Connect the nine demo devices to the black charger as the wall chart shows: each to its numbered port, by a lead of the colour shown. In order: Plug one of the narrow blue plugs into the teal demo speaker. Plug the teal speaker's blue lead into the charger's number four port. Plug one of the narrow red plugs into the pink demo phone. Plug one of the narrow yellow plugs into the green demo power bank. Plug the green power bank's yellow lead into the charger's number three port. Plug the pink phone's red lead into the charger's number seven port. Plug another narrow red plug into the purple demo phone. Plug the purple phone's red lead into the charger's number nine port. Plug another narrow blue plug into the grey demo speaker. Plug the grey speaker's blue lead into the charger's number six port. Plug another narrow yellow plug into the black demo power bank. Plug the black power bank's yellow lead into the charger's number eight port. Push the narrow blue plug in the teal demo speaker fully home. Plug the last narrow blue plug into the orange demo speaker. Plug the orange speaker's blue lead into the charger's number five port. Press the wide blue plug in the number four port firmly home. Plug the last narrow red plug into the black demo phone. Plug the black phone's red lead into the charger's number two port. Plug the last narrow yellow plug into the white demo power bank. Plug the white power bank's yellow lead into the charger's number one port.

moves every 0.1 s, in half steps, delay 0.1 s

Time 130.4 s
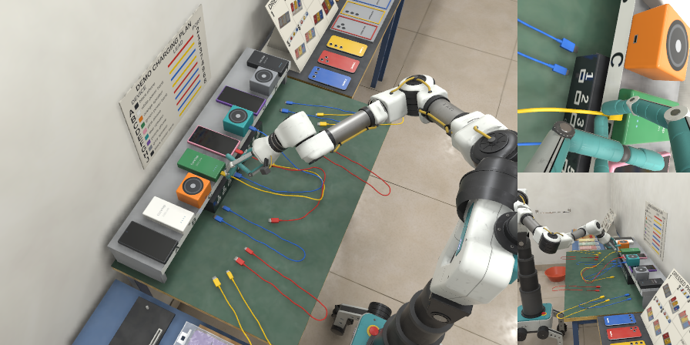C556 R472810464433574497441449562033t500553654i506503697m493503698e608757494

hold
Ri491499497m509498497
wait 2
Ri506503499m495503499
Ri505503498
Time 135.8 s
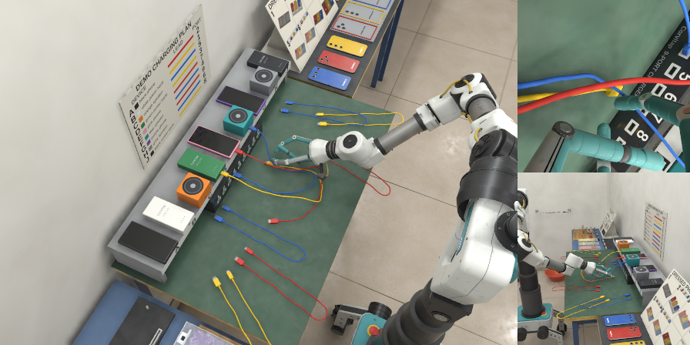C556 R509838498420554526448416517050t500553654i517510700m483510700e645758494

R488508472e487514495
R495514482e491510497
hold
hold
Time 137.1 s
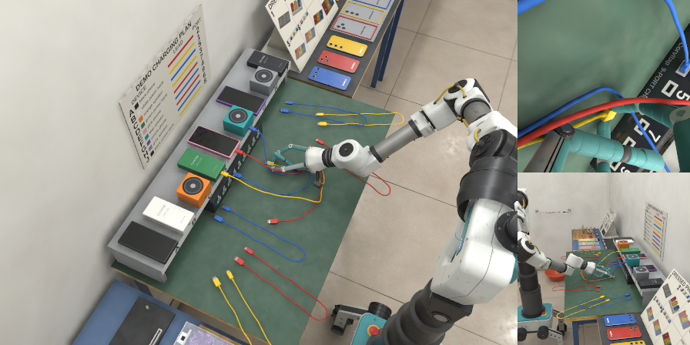C556 R506840494420554526448416517041t500553654i512506701m488506700e643761493

Ri490491496m513493495
Ri488490495m515494495
Ri487492495m515495495
Ri486493495m516497495
R502500496500500500500
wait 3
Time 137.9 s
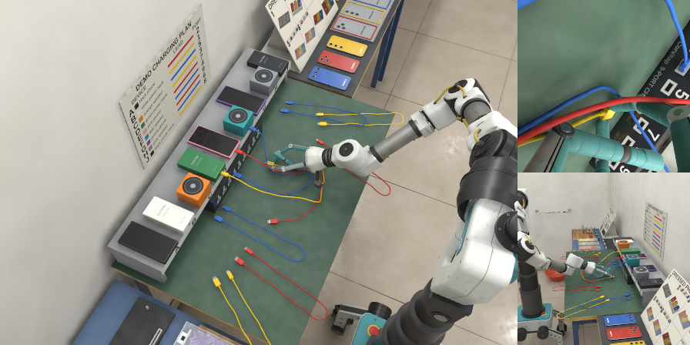C556 R506840494420554526448416517040t500553654i512505700m488505700e643761493

hold
R502498496
R508482494
R518464490
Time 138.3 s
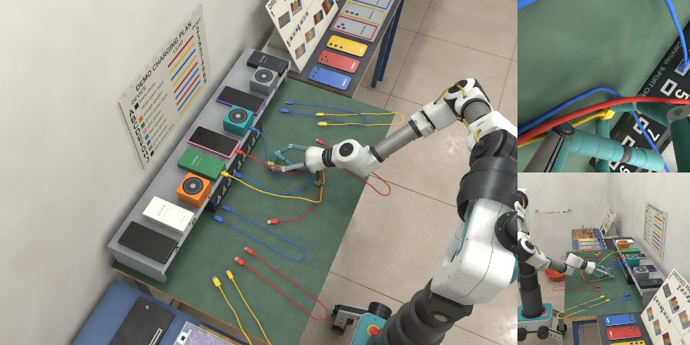C556 R507840494420554526448416517040t500553654i513505700m489505700e643760493

R545446484
R567436474
R579430460500502500500
R571426444500504500500
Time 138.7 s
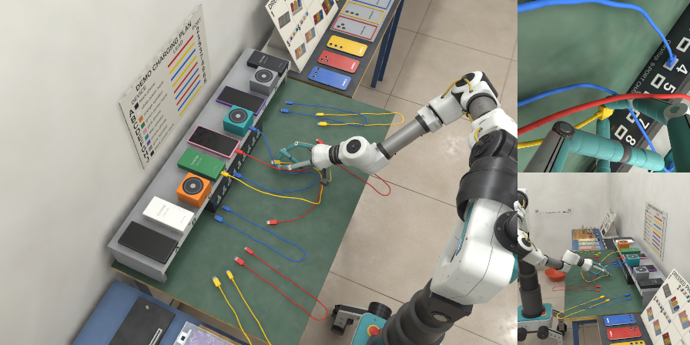C556 R515832491420555526448416517039t500553654i513499700m489505700e651751496

R527434423500508500500
R481446404500510500500e467536494
R439460394500514500500e427582482
R419470396500514500500e402604470
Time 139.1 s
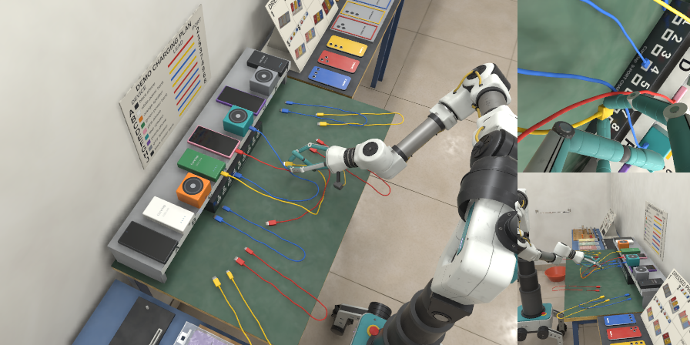C556 R518821479421554529449416519039t500553654i513499700m490506700e648754495

R407488413500514500500e391604461
R401506440502512499500e391590458
R399528477e407564464
R404544505e428542472
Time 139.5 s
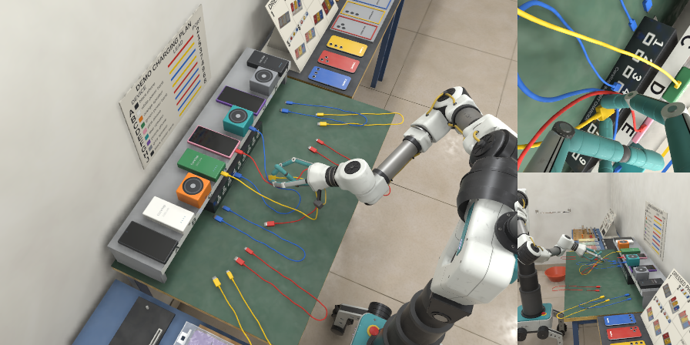C556 R502820466424555536451416523039t500553654i511496699m491508700e629771488

R411552519e440530476
R416550516e444526475
R428542501e448526473
R440528487e453522474
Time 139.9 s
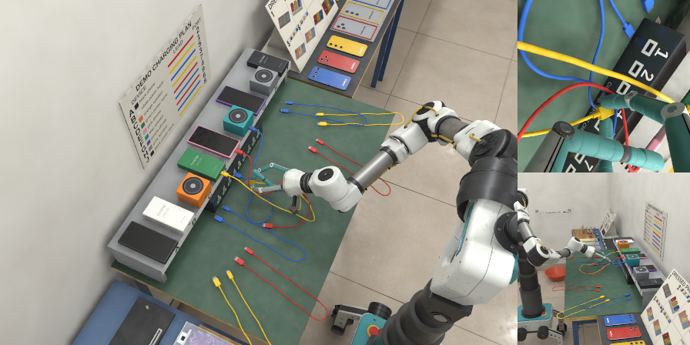C556 R486829469425555537451416523039t500553654i511496699m491508700e618777483

R464516483e472516483
Re487506492
hold
hold
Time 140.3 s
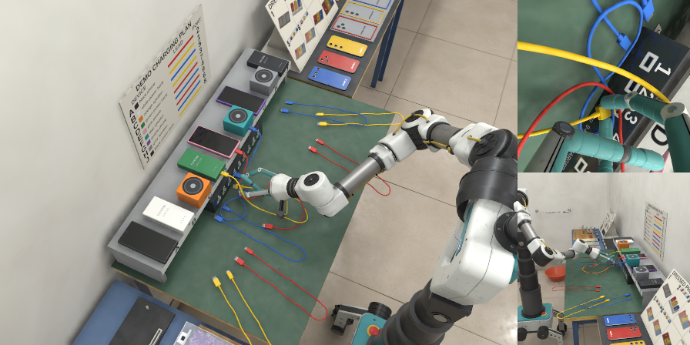C556 R480832467425555536451416523039t500553654i511496699m491508700e614779481

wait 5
R501498497
hold
hold
R507496495497500495500
R513494494495500489500
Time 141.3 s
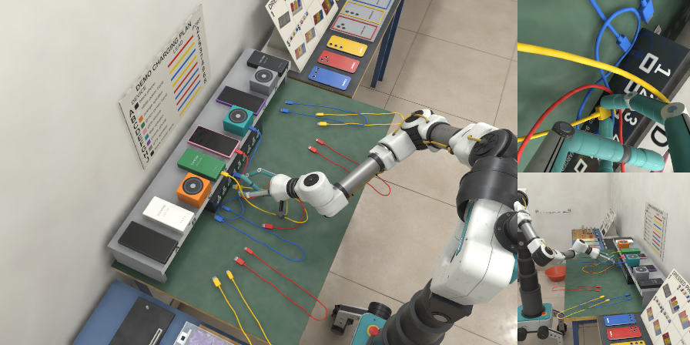C556 R480832467425555536450416524039t500553654i511496699m491508700e614779481

R517492493493500483500
R520492491491500480500
R522492490490500478500
R522490490490500478500
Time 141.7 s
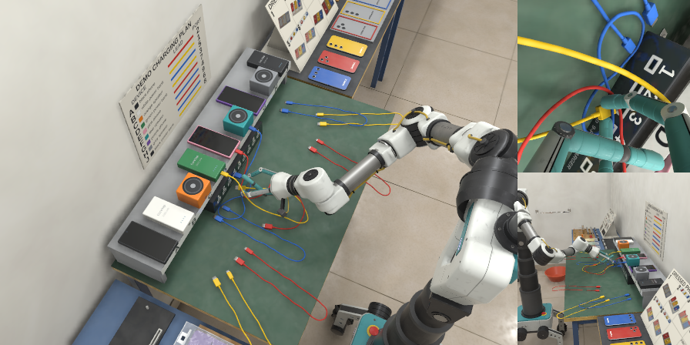C556 R483832466430563533443423527039t500553654i511496699m491508700e613776484

R523490491490500478500
R525490490490500478500
R530488491490500478500
R536486490490500478500e497470521
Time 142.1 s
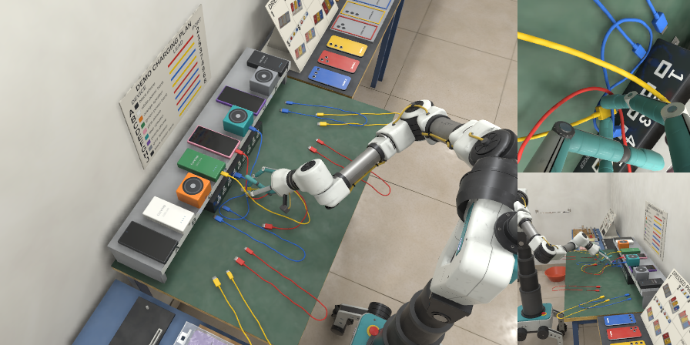C556 R488832465439574529434433532039t500553654i511496699m491508700e612772486

R541484489490500478500e499468523
R544486489491500477500
R540486492493500478500
R535488491492500481500
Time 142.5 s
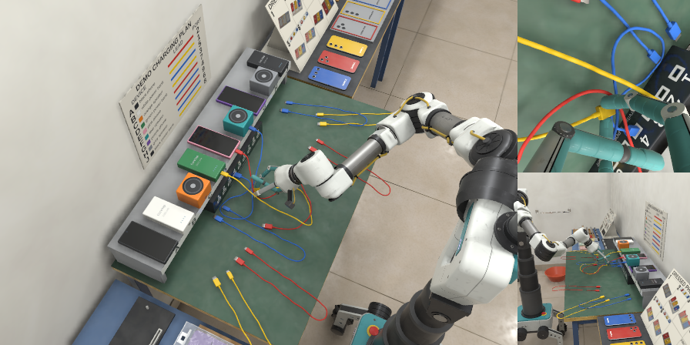C556 R496830463449583524426444536039t500553654i511496699m491508700e612767489

R524490493
hold
R505498497
hold
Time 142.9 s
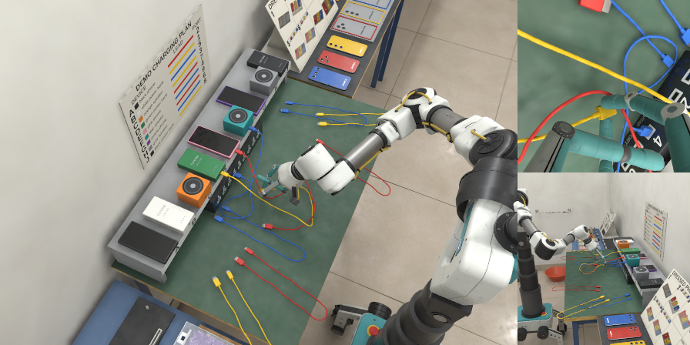C556 R500829462454586522422449538039t500553654i511497699m491508700e612766490

hold
R503506498499506503500
R507514500496512505500
R511522502496516508500
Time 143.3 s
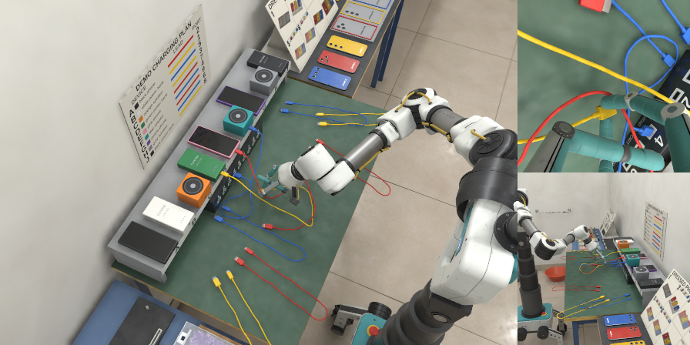C556 R500830462454586522424449540039t500553654i511497699m491508700e613767490

R511524505497516509500
R511528505497516509500
R509528503497516509500
R506528501497512507500
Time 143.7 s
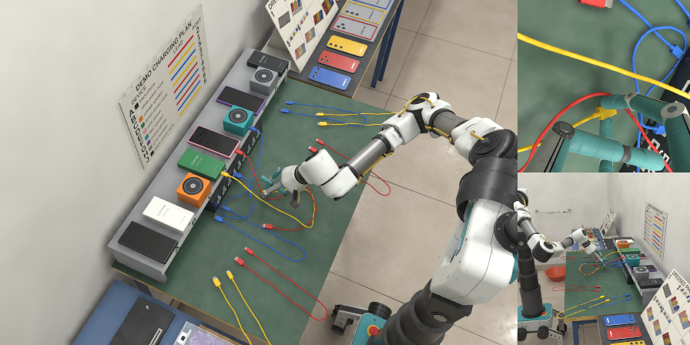C556 R501835464452584525431446549039t500553654i511496699m491508700e616770488

R504526499
R502516499
hold
R501506497500500500500
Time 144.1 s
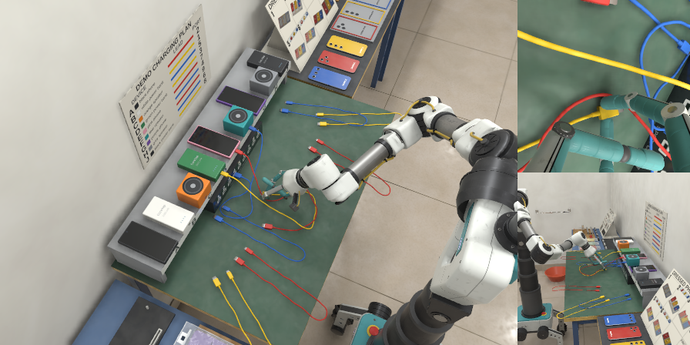C556 R502838464451583526434445551038t500553654i511497699m492509700e617772487

hold
hold
Ri507504500m493504500
Ri506503498
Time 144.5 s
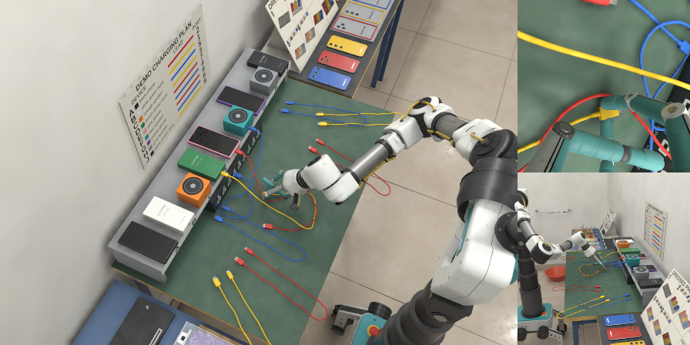C556 R502838464451583526434445551039t500553654i511498698m490510700e617772487

Rm493504499
Ri508504500m495502500
Ri505506502m498499500
Ri501506502m499497500
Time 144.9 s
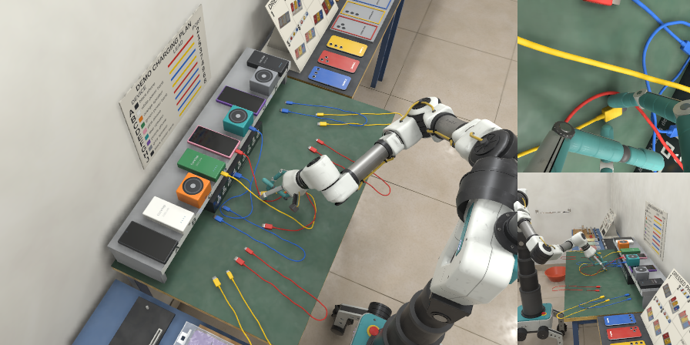C556 R502839464451583525434445551051t500553654i519505698m483513699e617772487

Ri498504501
Ri498502501
Ri499502500
Ri500501500
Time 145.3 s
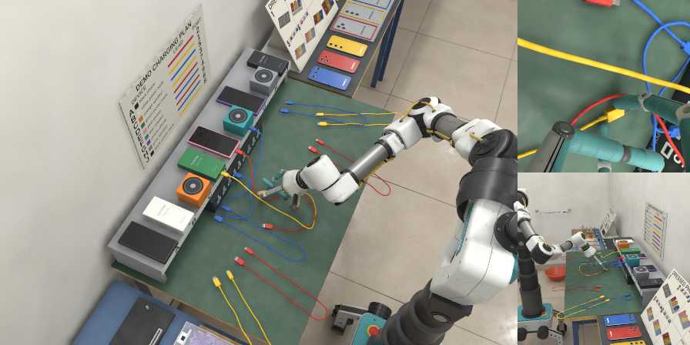C556 R502839464451583525434445551050t500553654i517510699m482511699e617772487

Rm500499500
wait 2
R503478498
R507454495502502499500e497480514
R508422494503508493500
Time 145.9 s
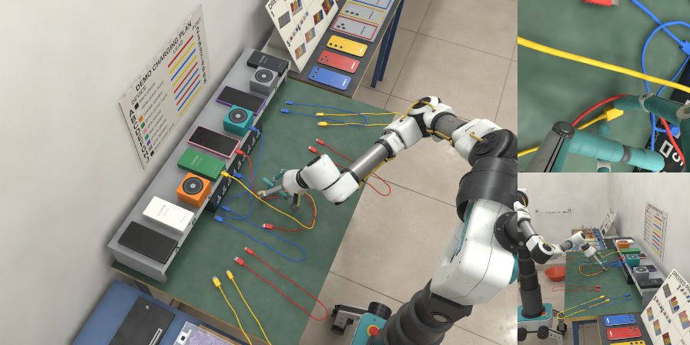C556 R502836464451583526434445551050t500553654i517510699m482510699e617771488

R510400493504514488500
R507388500503522486500
R505392507501530484500
R498416518499538488500e436482495
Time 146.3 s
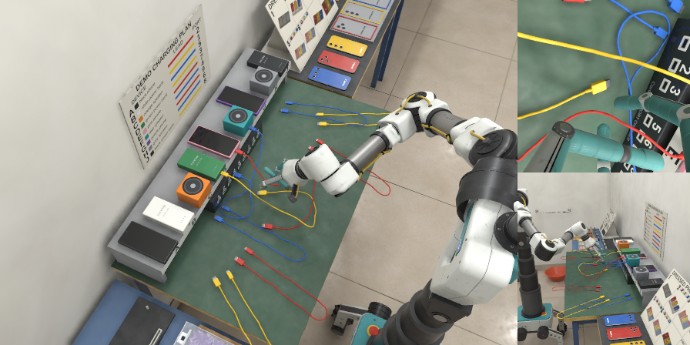C556 R504819465460586532436449558050t500553654i517510699m482510699e609767489

R490440528498544489500
R486460536495546493500
R484466540494548495500
R484470540494548495500
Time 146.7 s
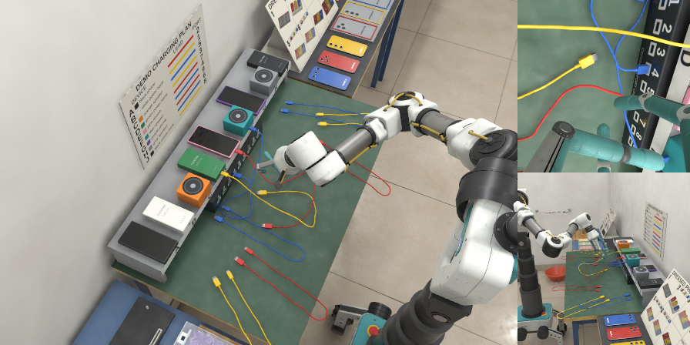C556 R503811471474589538452454575050t500553654i517510699m482510699e599766487

R483470543495548496500
R478480554498542497500
R475494563498532497500
R476506565499520498500
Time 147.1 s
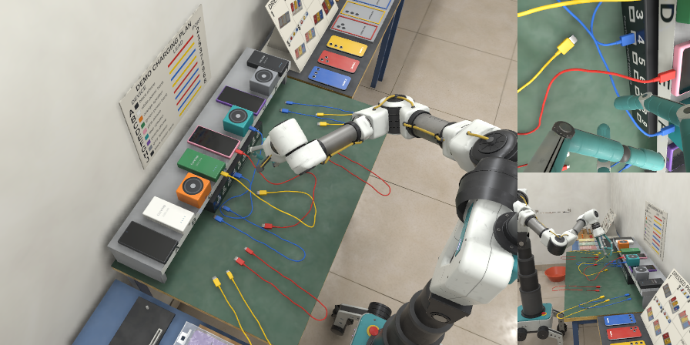C556 R500808481486590541471457586050t500553654i518510699m482510699e592765484

R481514557e498486508
R488512535
R494504516
hold
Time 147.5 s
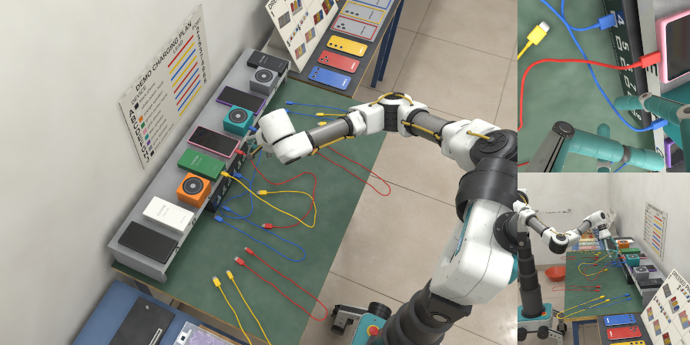C556 R497810488488591541475458587050t500553654i518510699m482510699e591763485

hold
hold
R499514503
R498528511
R497542517
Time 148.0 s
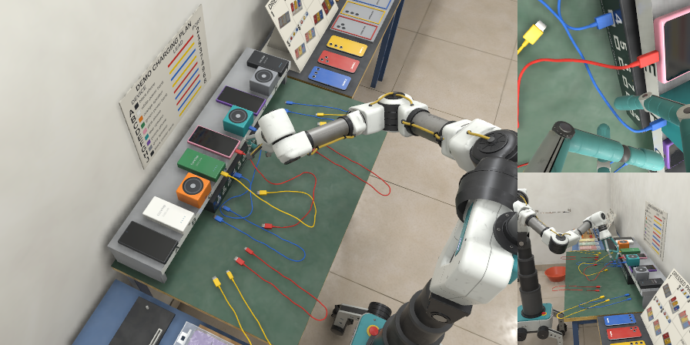C556 R497812489488591541475458587050t500553654i518510699m482510699e592764485

R495544518
R495544518
R496538515
R497524509
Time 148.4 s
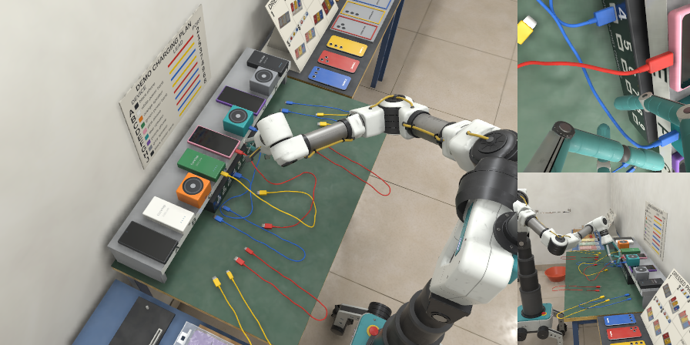C556 R496820493488591541475458587050t500553654i518510699m482510699e593766484

R499510503
hold
hold
hold
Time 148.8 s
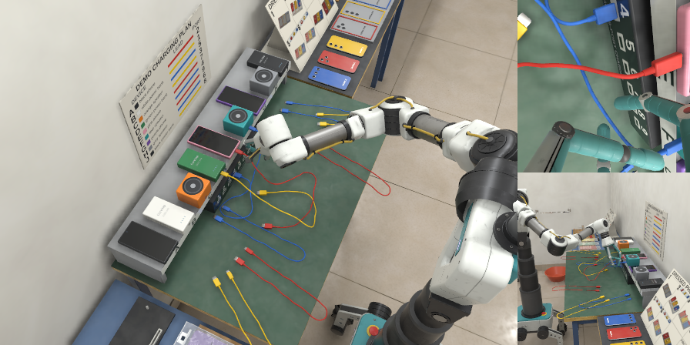C556 R496822494488591541475458587050t500553654i518510699m482510699e593767484

Ri497499501m503499501
hold
R501498497i497499501m503498501
Ri497498501m503498501
Ri496498500m504498500
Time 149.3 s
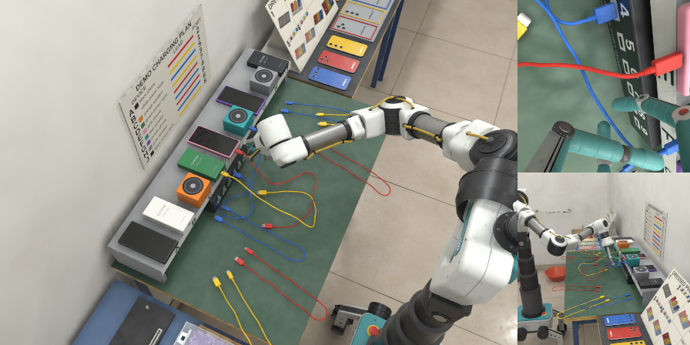C556 R496822494488591541475458587045t500553654i514508701m486508701e593767484

Ri496497500m505497500
Ri495497499m505497499
Ri495497499m505497499
Ri496497499m504498499
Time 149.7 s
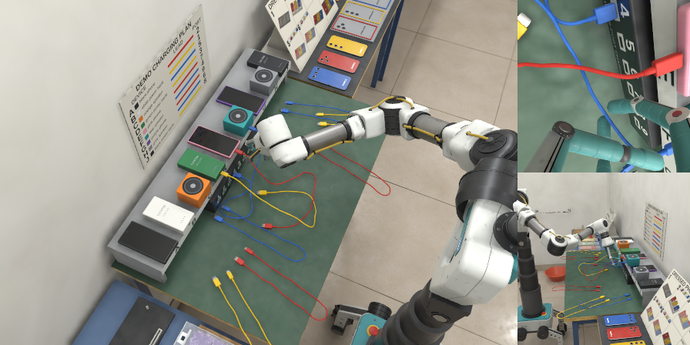C556 R496822494488591541475458587036t500553654i508505700m492505700e593767484

hold
hold
R518498505500496500500i499500500
R535498515500492500500
R551500521503488501500
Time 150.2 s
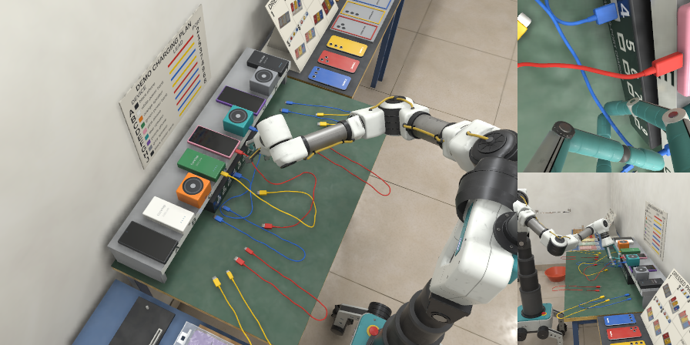C556 R497822494488591541474458587032t500553654i506503700m494504700e596766485

R555500523503486501500e569484533
R556502518503486501500
R557504512503486501500
R560508503501484502500
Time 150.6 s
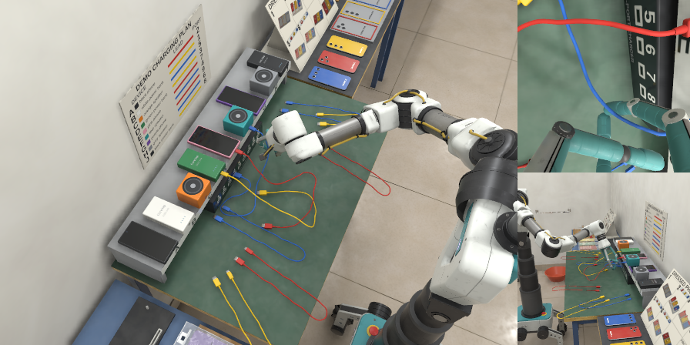C556 R506822498484590541467456584032t500553654i506503700m494504700e608764490

R560510495501484502500
R561510490503484501500
R559512487503484501500
R559514484503484501500
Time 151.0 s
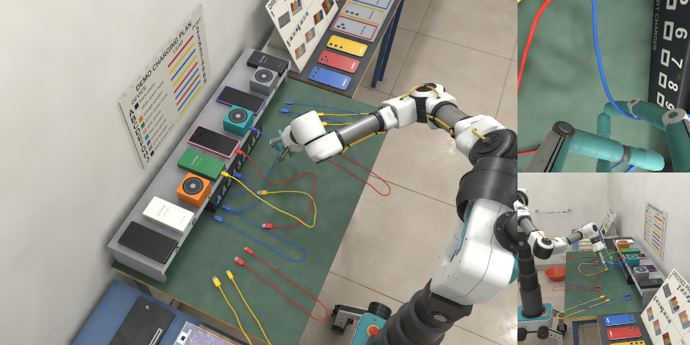C556 R516824498479589540460455579033t500553654i506504700m494504700e620762493

R558514485503484501500
R555512484501484502500
R549510486501486502500
R534506489
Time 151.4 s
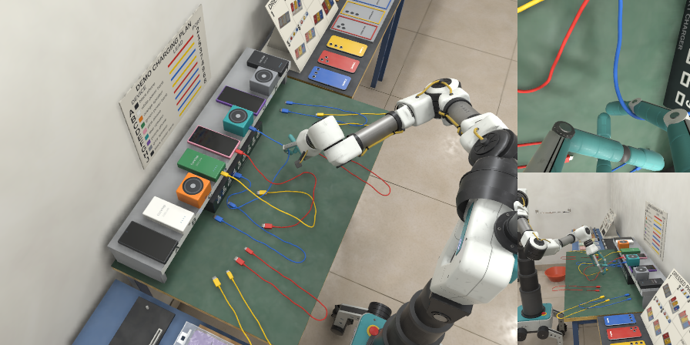C556 R525827496475588539453453575033t500553654i507505700m494504700e631759495

hold
R504498495500498500500
hold
hold
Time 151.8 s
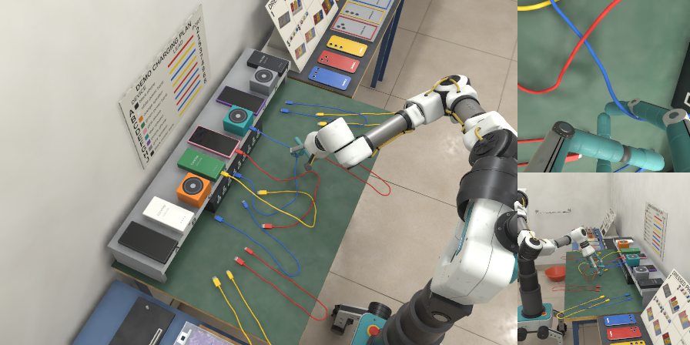C556 R528828495474588539450453573033t500553654i506504700m494504700e633758495

hold
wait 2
Ri503501499m497502499
hold
hold
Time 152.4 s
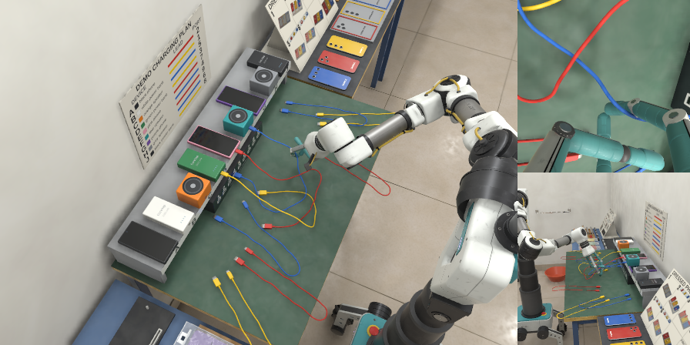C556 R528828495473588538450453573034t500553654i508504699m493504699e633758495

Ri503502500m496502500
Ri504502500m495502500
Ri504502500m495502500
Ri504503500m495503501
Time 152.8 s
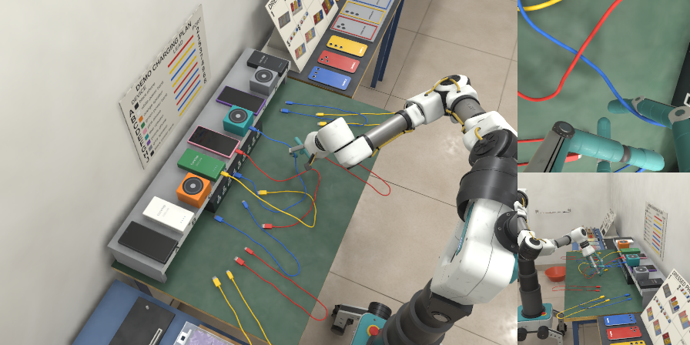C556 R528828495473588538450453573042t500553654i512507699m488507699e633758495

Ri504503500m495503501
Ri505503500m495503501
hold
hold
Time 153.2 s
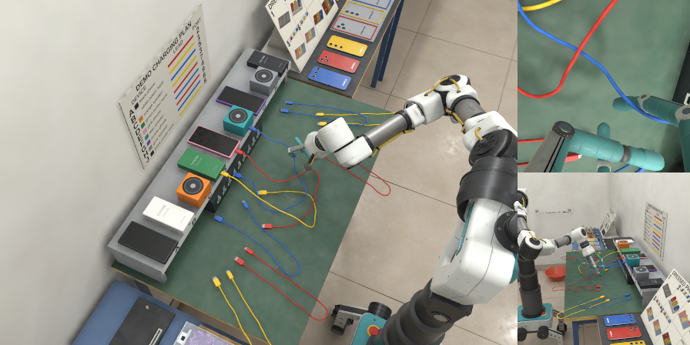C556 R528828495473588538450453573050t500553654i518510699m482510700e633758495

hold
R493496493498500497500
R482490488494498495500e476494504
R474476484491494494500
R477462484491488494500
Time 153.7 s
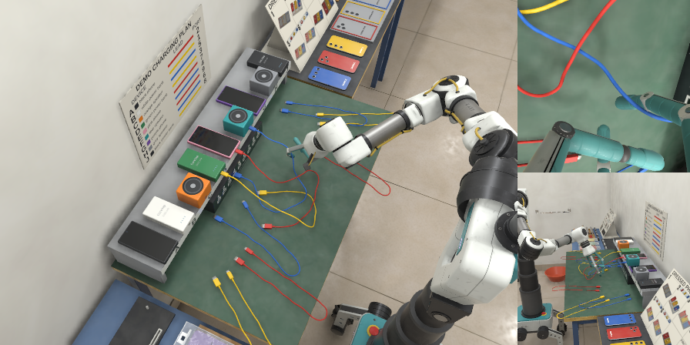C556 R526827494475590536449456574052t500553654i519511699m481511700e630758496

R487450485496482498500
R497442488501478502500
R507446485506476505500
R513452484508476509500
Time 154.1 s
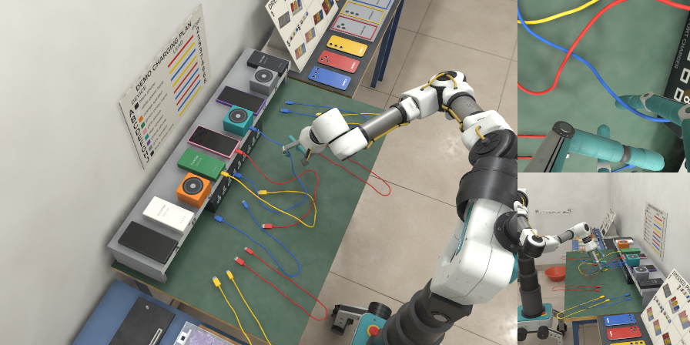C556 R524819491472591532441458569052t500553654i519511699m481511700e631754498

R518458480510476510500
R519460482510476510500
R519466485508480509500
R514472485507484507500
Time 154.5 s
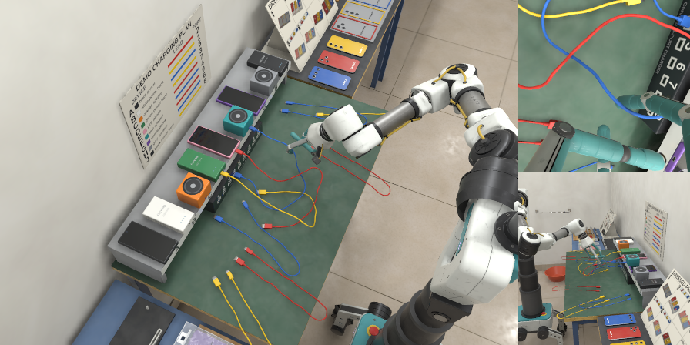C556 R526812489462587532435450557052t500553654i519511699m481511700e638749499

R508482490506490505500
hold
hold
hold
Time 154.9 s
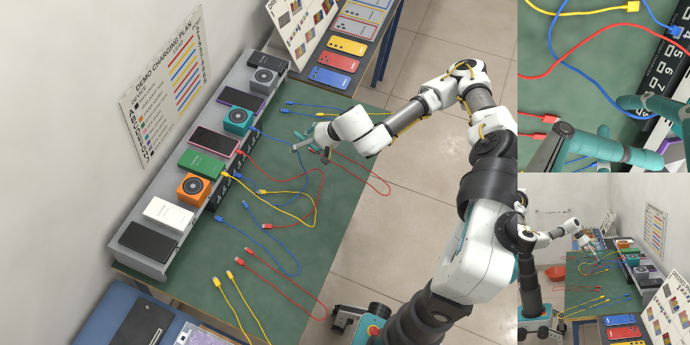C556 R527809488458585533433447552052t500553654i519511699m481511700e641747499

Ri505503500m496503500
Ri506503501m495503500
Ri506503501m495503500
Ri506503500m495503500
Ri505503500m495503500
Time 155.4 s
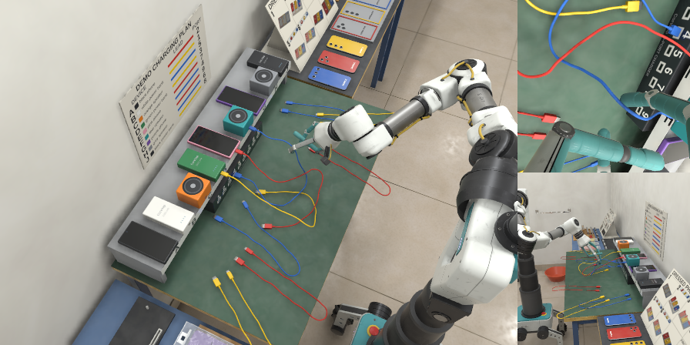C556 R527809488458585533433447552061t500553654i525514700m476514700e641747499

Ri505503500m495503500
Ri505503500m495503500
Ri505503500m495503500
Ri505503500m495503500
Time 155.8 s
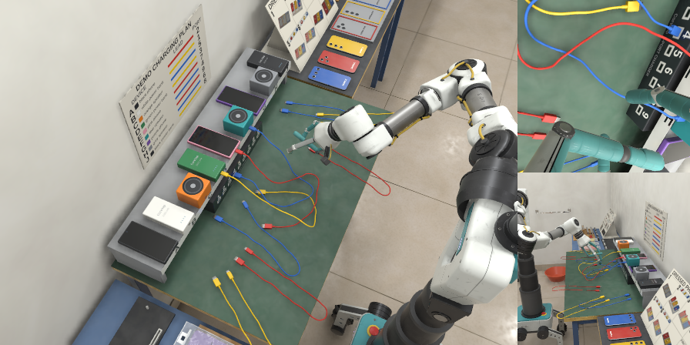C556 R527809488458585533433447552071t500553654i532518700m469518700e641747499

Ri504503500m495503500
hold
hold
hold
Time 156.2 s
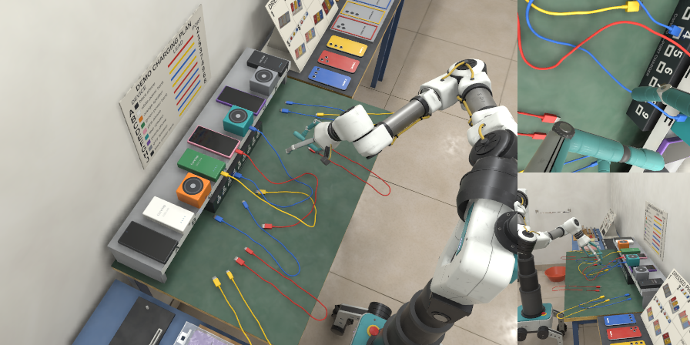C556 R527809488458585533433447552079t500553654i536521700m464521700e641747499

Ri494496500m506496500
Ri495497500m505497500
Ri495497500m505497500
Ri495497500m505497500
Ri495497500m505497500
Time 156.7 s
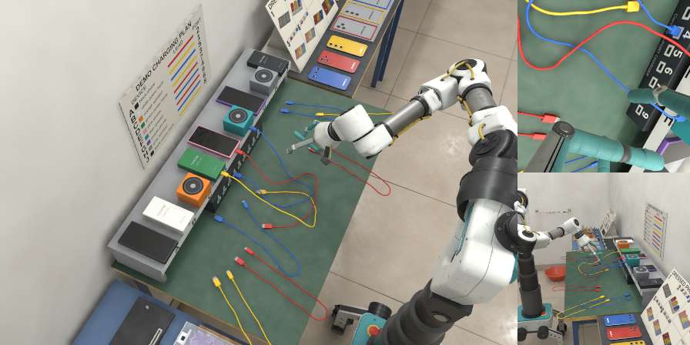C556 R527809488458585533433447552071t500553654i531518700m469518700e641747499

Ri495497500m505497500
Ri495497500m505497500
Ri495497500m505497500
Ri495497500m505497500
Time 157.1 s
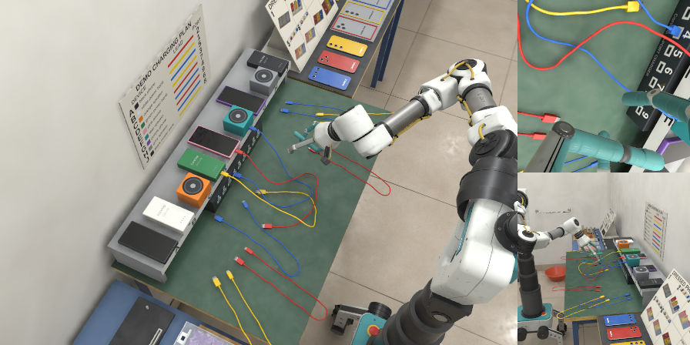C556 R527809488458585533433447552060t500553654i524514700m476514700e641747499

Ri495497500m505497500
Ri495497500m505497500
hold
hold
